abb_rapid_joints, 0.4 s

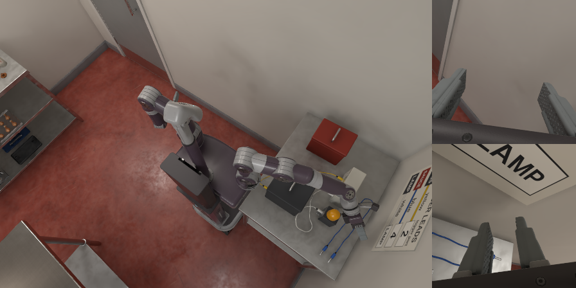R joints 70 -5 82 38 117 -39 27, 127 -739 221, -32 -74 -59, -67 -25 69, 31. L joints 102 2 49 128 -71 -75 -162, 203 488 179, 83 50 -25, 56 -78 28, 94. Torso joints 691. Base. Camera -250 -379 1451, 26 31 -91, 60 -79 -10
T_ROB_R: MoveAbsJ [70.1,-5.1,82.2,37.6,117.1,-38.8,26.7], vmax, fine, tool0;
T_ROB_R: g_MoveTo 31.5;
T_ROB_L: MoveAbsJ [102.2,2.0,49.2,127.5,-71.1,-74.8,-161.8], vmax, fine, tool0;
T_ROB_L: g_MoveTo 94.0;
Set_torso [691.2];
Set_base [0.0,0.0,0.0];

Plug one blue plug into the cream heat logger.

T_ROB_R: MoveAbsJ [72.1,6.3,78.0,27.0,126.5,-56.4,58.5], vmax, fine, tool0;
Set_base [0.0,-0.1,0.0];
